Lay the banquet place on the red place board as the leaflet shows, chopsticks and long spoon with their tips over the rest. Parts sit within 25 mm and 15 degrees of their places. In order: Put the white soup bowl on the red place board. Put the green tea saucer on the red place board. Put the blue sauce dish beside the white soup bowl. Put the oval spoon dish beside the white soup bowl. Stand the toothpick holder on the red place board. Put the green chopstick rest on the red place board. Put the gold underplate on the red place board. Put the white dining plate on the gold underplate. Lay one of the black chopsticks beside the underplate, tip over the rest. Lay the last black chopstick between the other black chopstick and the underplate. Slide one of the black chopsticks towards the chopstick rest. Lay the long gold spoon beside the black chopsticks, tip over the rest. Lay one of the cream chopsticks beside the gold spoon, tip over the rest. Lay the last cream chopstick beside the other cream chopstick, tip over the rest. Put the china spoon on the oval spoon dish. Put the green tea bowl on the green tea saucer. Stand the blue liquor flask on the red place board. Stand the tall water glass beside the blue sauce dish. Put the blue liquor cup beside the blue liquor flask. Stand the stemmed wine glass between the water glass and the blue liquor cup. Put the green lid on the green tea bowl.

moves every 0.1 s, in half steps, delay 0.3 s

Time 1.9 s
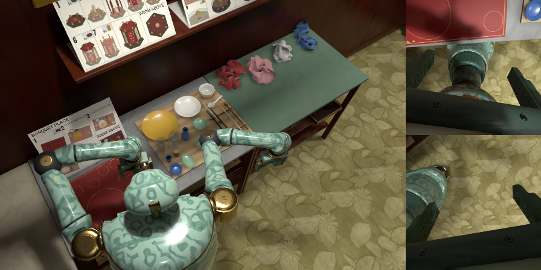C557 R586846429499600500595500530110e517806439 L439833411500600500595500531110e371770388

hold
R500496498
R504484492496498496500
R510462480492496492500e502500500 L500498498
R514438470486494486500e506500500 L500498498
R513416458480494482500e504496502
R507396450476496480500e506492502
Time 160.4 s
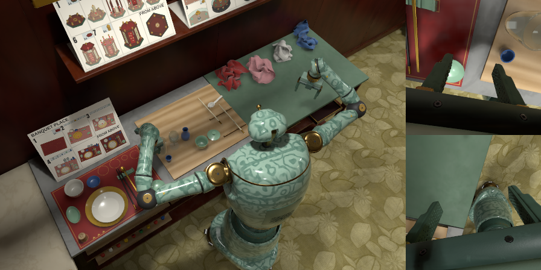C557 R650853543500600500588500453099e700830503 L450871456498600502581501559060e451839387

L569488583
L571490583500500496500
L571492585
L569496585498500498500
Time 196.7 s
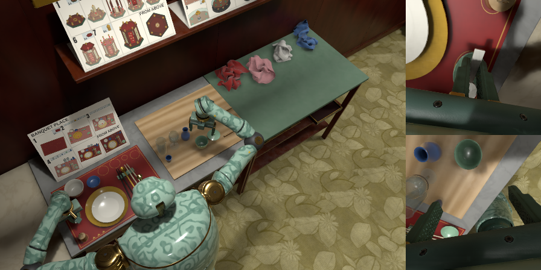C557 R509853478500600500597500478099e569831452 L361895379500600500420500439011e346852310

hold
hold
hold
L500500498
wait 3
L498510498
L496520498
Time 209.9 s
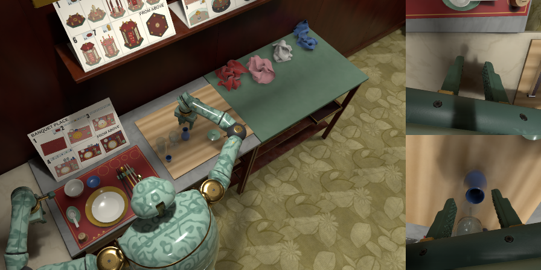C557 R489878503500600500589500454053e549831464 L339862370500600500537500407029e346833303

R500528498
R500526500
R500526500
R502524500
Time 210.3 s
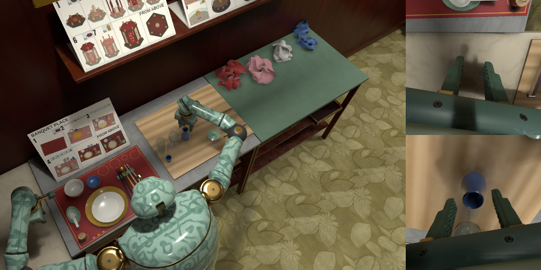C557 R489883502500600500589500454053e550833464 L339862370500600500537500407029e346833303

R502520498
R500510498
R500502500
R500500500
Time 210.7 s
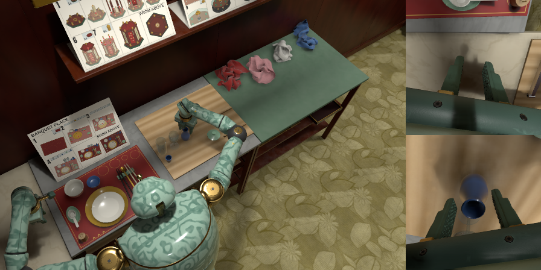C557 R489889503500600500589500454053e550835464 L339862370500600500537500407029e346833303

hold
R500500498500500500465
hold
hold
hold
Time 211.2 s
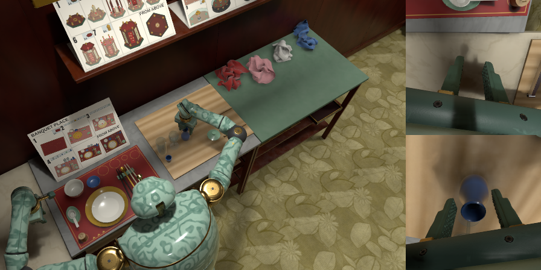C557 R489890503500600500589500454053e551836464 L339862370500600500537500407029e346833303

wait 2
R502474500
R502446500
R500420498
R496404496
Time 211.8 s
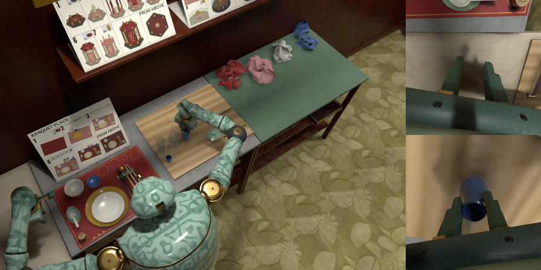C557 R489890502500600500589500454031e551836464 L339862370500600500537500407029e346833303

R488396494
R480398490
R466404485
R452412479
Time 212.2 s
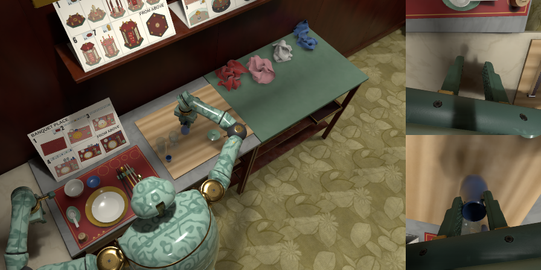C557 R488872502500600500589501454031e550830464 L339862370500600500537500407029e346833303

R436430471
R421450465
R411474461
R405494460
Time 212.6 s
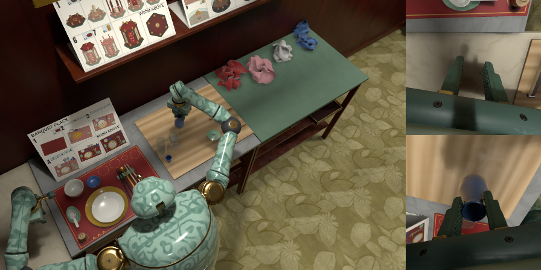C557 R479852499500600500589500454031e542819465 L339862370500600500537500407029e346833303

R407514459
R409528459
R413540461
R415548463e434534505
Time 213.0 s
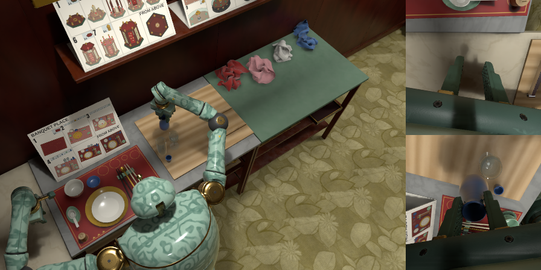C557 R457848490500600500589500454031e523814467 L339862370500600500537500407029e346833303

R419556465e434540503
R423564467e434546501
R430572471500500502500e442548499
R436576473
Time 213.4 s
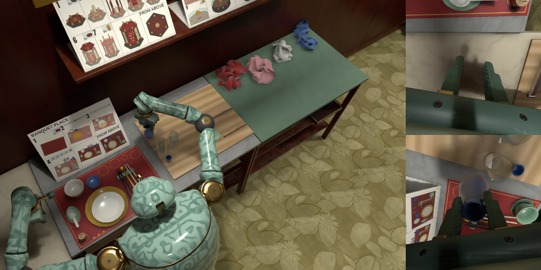C557 R439859482501600500589500454031e507820468 L339862370500600500537500407029e346832303

R446578477
R456578481500500502500
R470564486
R484546492
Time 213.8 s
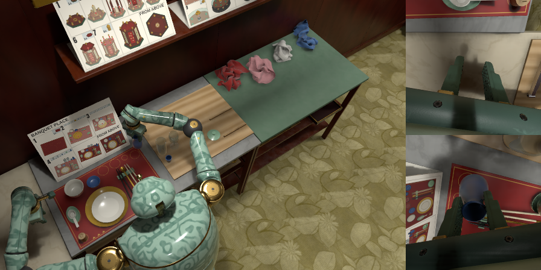C557 R426873477501600500589499454031e498828467 L339862370500600500537500407029e346833303

R494524498
hold
hold
hold
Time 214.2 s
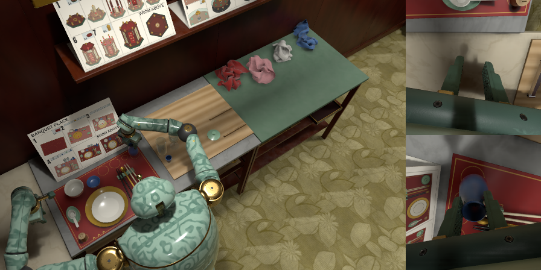C557 R420885474500600500589500454031e492836466 L339862370500600500537500407029e346833303

R502510502
R502520506
R502524506
R502522504
R502518502
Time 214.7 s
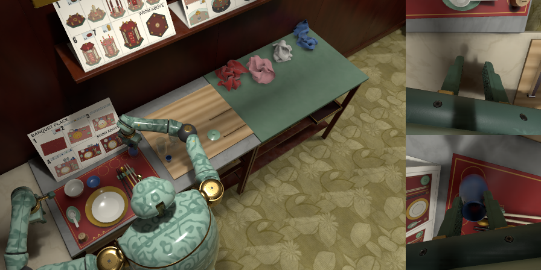C557 R420887475500600500589500454031e492838466 L339862370500600500537500407029e346833303

R502514500
hold
R502502500500500500518
hold
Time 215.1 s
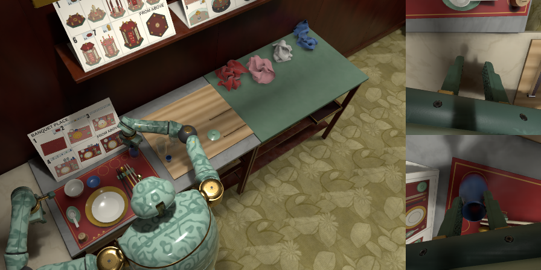C557 R420891476500600500589500454031e492840466 L339862370500600500537500407029e346833303

hold
hold
R500498498
hold
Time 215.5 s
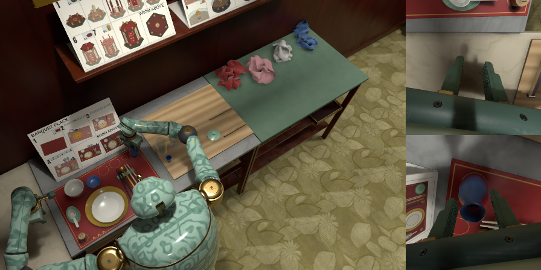C557 R420893476500600500589500454049e492841466 L339862370500600500537500407029e346833303

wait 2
R502474500
R506448500498500502500
R522426500494500502500
R540418501492500504529
R560422505486500506500e562474515
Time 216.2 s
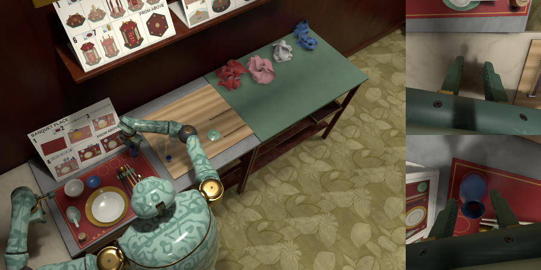C557 R420887476499600500589500454049e493837466 L339862370500600500537500407029e346833303

R576436505480500508500
R588456505478500510500
R596472506476500512500
R598494506476500510500
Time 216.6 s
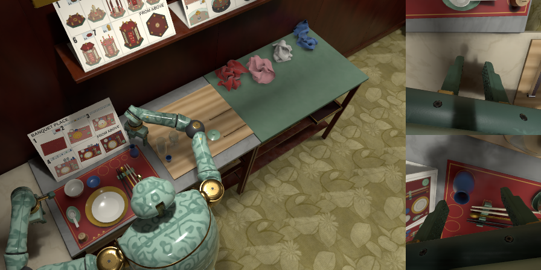C557 R430873476495600492589500454078e501832468 L339862370500600500537500407029e346833303

R590512505478500510500
R564524503482500506500
R540526501488500502500
R518518500
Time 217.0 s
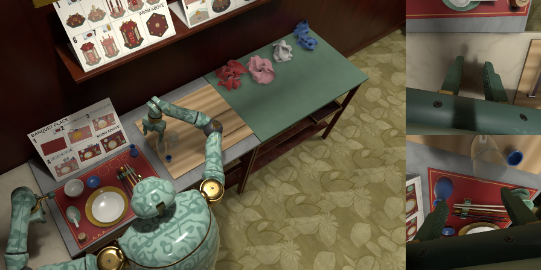C557 R450869478486596476588501453078e522834471 L339862370500600500537500407029e346833303

hold
R502500500500500500500
hold
R500500498
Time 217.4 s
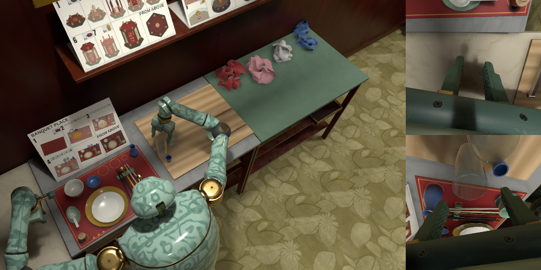C557 R457873478484594470588500453078e532838470 L339862370500600500537500407029e346833303

R498510498
R496522498
R496530498
R498530500
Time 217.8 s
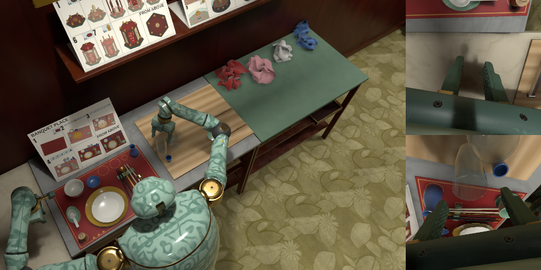C557 R457874478484594470588500453078e532838470 L339862370500600500537500407029e346833303

R500528500
R502526500
R502524498
R500520498
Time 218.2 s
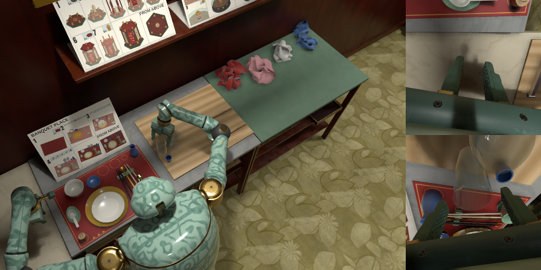C557 R456880478484594469588500453078e532841470 L339862370500600500537500407029e346833303

R500512500
hold
hold
R500498498500500500465
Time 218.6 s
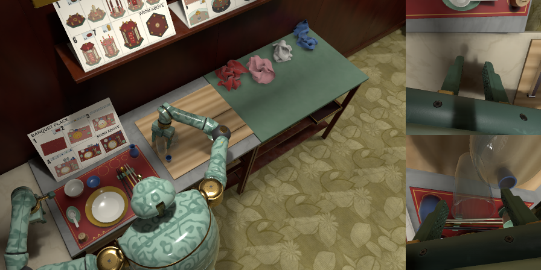C557 R456885478484594469588500453078e532844470 L339862370500600500537500407029e346833303

hold
hold
R502500500
hold
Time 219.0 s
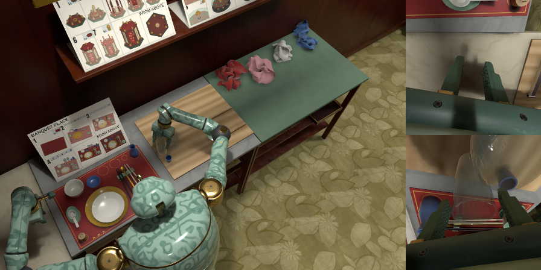C557 R456885478484594469588500453056e532844470 L339862370500600500537500407029e346833303

hold
R498474498
R492444496
R478418488502504500500
R462408481500508500500
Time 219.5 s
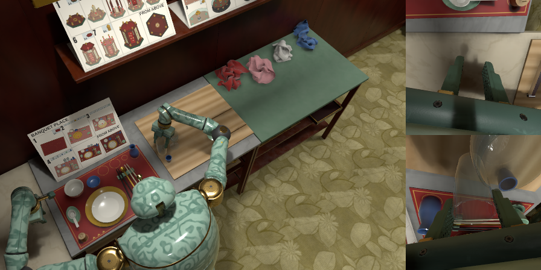C557 R456884478484594469588500453055e532843470 L339862370500600500537500407029e346833303

R440414475500512502500
R423430469500514502500
R411448463500516500500
R405460460500518500500e418490491
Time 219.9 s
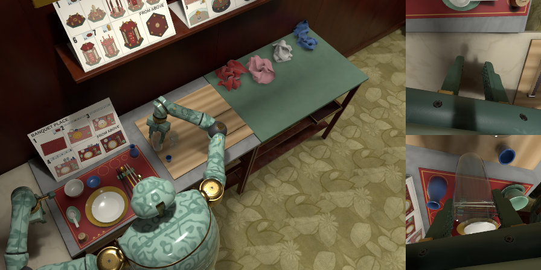C557 R448866474482594471586500448055e524835471 L339862370500600500537500407029e346833303

R401476460500520502500
R399488458500522502500
R399502458500520502500
R399510460500520502500
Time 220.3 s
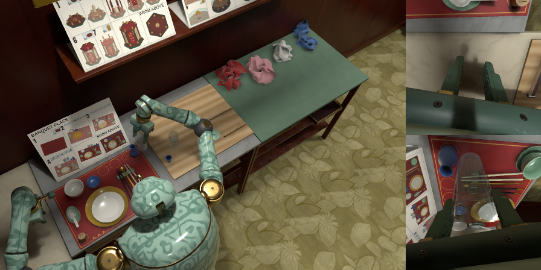C557 R430857468480594473579500439055e510831470 L339862370500600500537500407029e346832303

R401520462500520502500
R403530462500520502500
R407542463500518502500
R411552465502518502500
